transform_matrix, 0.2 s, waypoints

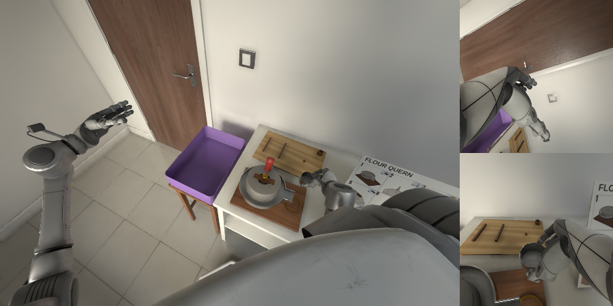R 336 -508 126, 47 14 -87, 30 -95 1, 37, tips 13 14 134, 16 88 135, 7 48 68, -11 45 61. L 675 95 445, 0 -99 17, -96 5 29, 104, tips 9 10 133, 25 -112 135, 7 -113 135, -11 -113 131. Camera 122 -32 815, 56 -25 -79, -41 -91 0
right matrix: 0.828 0.300 0.473 0.336 0.263 -0.954 0.144 -0.508 0.495 0.005 -0.869 0.126; gripper: 0.037; thumb: 0.013 0.014 0.134; index: 0.016 0.088 0.135; middle: 0.007 0.048 0.068; ring: -0.011 0.045 0.061
left matrix: 0.291 -0.957 -0.005 0.675 0.163 0.055 -0.985 0.095 0.943 0.286 0.172 0.445; gripper: 0.104; thumb: 0.009 0.010 0.133; index: 0.025 -0.112 0.135; middle: 0.007 -0.113 0.135; ring: -0.011 -0.113 0.131

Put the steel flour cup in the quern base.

right matrix: 0.818 0.333 0.470 0.297 0.287 -0.943 0.169 -0.471 0.499 -0.003 -0.866 0.136; gripper: 0.022; thumb: 0.014 0.032 0.132; index: 0.017 0.071 0.133; ring: -0.011 0.046 0.061
left matrix: 0.291 -0.957 -0.004 0.675 0.163 0.054 -0.985 0.095 0.943 0.286 0.172 0.445
